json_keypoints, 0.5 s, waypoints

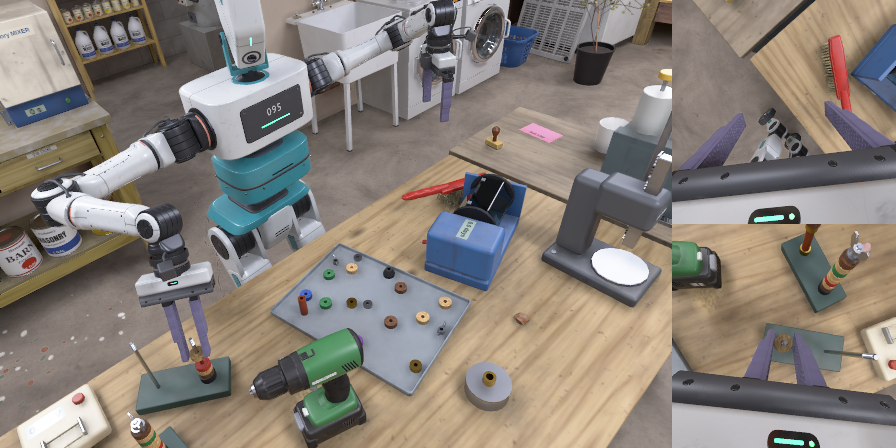R 482 -518 118, 35 -23 -91, -55 -84 0, 29. L 387 399 230, 0 0 -100, 83 -56 0, 128. Base. Camera 1075 -649 832, -58 51 -64, 71 70 -9
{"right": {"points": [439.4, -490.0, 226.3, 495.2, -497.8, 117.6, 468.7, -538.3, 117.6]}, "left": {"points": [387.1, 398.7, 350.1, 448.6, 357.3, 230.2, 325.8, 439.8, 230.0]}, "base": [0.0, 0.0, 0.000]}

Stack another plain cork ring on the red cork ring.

{"right": {"points": [438.6, -490.6, 201.1, 498.3, -492.6, 92.7, 465.6, -543.5, 92.5]}, "left": {"points": [386.9, 399.2, 349.7, 448.4, 357.8, 229.8, 325.6, 440.3, 229.6]}, "base": [-0.5, 0.0, 0.000]}
